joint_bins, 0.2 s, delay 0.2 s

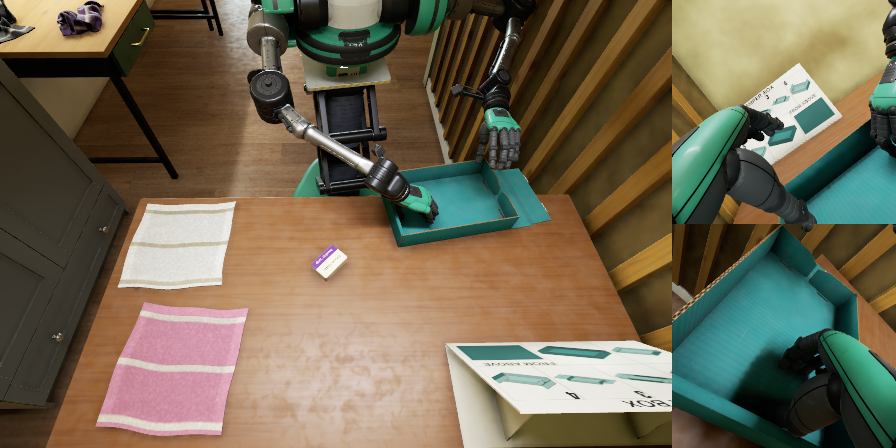R joints 84 11 -86 56 -73 58 126, 565 75 17, -1 1 -100, 1 100 1, 43, tips 16 26 123, 21 80 125, 4 86 125, -13 89 121, -27 91 109. L joints -19 77 12 129 3 -20 73, 522 265 142, 62 -20 -76, -73 20 -65, 96, tips 15 12 123, 21 -105 124, 4 -106 126, -13 -106 121, -28 -104 103. Torso joints 230. Base. Camera 1051 -212 774, -54 9 -84, 17 99 0

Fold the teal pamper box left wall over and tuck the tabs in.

127 142 128 141 128 128 128 236 128 124 127 128 130 127 128 129 128 128 128 128 128 128 128 101 97 147 138 119 155 112 255 128 128 128 128 128 128 128 128 128 128 128 128 128 128 128 128 128 128 128
